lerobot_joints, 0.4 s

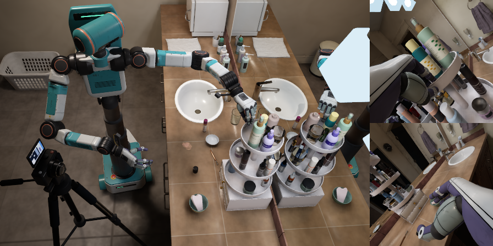R joints 40 23 -64 98 -135 21 -99, 483 166 264, -17 94 -29, 99 16 -4, 63, tips 15 8 122, 21 87 123, 4 87 123, -12 87 119, -27 88 105. L joints 20 82 1 85 61 -42 19, 551 644 510, 51 18 -84, -79 -27 -54, 3, tips 15 -42 122, 23 -61 123, 7 -58 123, -8 -29 65, -17 -31 57. Torso joints 532. Camera 1401 96 1602, -63 18 -76, 22 97 4
{"right_j1.pos": 39.8, "right_j2.pos": 22.9, "right_j3.pos": -63.8, "right_j4.pos": 98.0, "right_j5.pos": -135.1, "right_j6.pos": 21.2, "right_j7.pos": -98.8, "right_grip.pos": 68, "right_thumb_x.pos": 15.1, "right_thumb_y.pos": 8.4, "right_thumb_z.pos": 122.1, "right_index_x.pos": 21.1, "right_index_y.pos": 87.1, "right_index_z.pos": 123.1, "right_middle_x.pos": 4.1, "right_middle_y.pos": 86.5, "right_middle_z.pos": 122.9, "right_ring_x.pos": -12.1, "right_ring_y.pos": 87.5, "right_ring_z.pos": 119.3, "right_little_x.pos": -27.5, "right_little_y.pos": 87.6, "right_little_z.pos": 104.7, "left_j1.pos": 19.9, "left_j2.pos": 82.4, "left_j3.pos": 1.3, "left_j4.pos": 85.0, "left_j5.pos": 61.0, "left_j6.pos": -41.8, "left_j7.pos": 19.1, "left_grip.pos": 3, "left_thumb_x.pos": 15.2, "left_thumb_y.pos": -41.5, "left_thumb_z.pos": 121.7, "left_index_x.pos": 23.4, "left_index_y.pos": -61.0, "left_index_z.pos": 122.6, "left_middle_x.pos": 6.6, "left_middle_y.pos": -58.4, "left_middle_z.pos": 122.6, "left_ring_x.pos": -7.6, "left_ring_y.pos": -28.9, "left_ring_z.pos": 64.5, "left_little_x.pos": -16.7, "left_little_y.pos": -31.3, "left_little_z.pos": 56.5, "t1.pos": 531.9}

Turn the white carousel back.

{"right_j1.pos": 39.7, "right_j2.pos": 23.0, "right_j3.pos": -63.7, "right_j4.pos": 98.2, "right_j5.pos": -135.2, "right_j6.pos": 21.3, "right_j7.pos": -98.7, "right_grip.pos": 68, "right_thumb_x.pos": 15.1, "right_thumb_y.pos": 7.5, "right_thumb_z.pos": 122.0, "right_index_x.pos": 21.0, "right_index_y.pos": 87.0, "right_index_z.pos": 123.2, "right_middle_x.pos": 4.3, "right_middle_y.pos": 86.9, "right_middle_z.pos": 123.4, "right_ring_x.pos": -12.2, "right_ring_y.pos": 87.7, "right_ring_z.pos": 119.3, "right_little_x.pos": -27.4, "right_little_y.pos": 87.8, "right_little_z.pos": 104.6, "left_j1.pos": 36.6, "left_j2.pos": 76.2, "left_j3.pos": -2.9, "left_j4.pos": 65.7, "left_j5.pos": 92.3, "left_j6.pos": -49.6, "left_j7.pos": -27.5, "left_grip.pos": 0, "left_thumb_x.pos": 16.1, "left_thumb_y.pos": -51.9, "left_thumb_z.pos": 117.5, "left_index_x.pos": 22.5, "left_index_y.pos": -56.2, "left_index_z.pos": 121.6, "left_middle_x.pos": 5.7, "left_middle_y.pos": -54.1, "left_middle_z.pos": 120.4, "left_ring_x.pos": -7.9, "left_ring_y.pos": -29.2, "left_ring_z.pos": 63.5, "left_little_x.pos": -16.8, "left_little_y.pos": -31.5, "left_little_z.pos": 57.4, "t1.pos": 532.0}
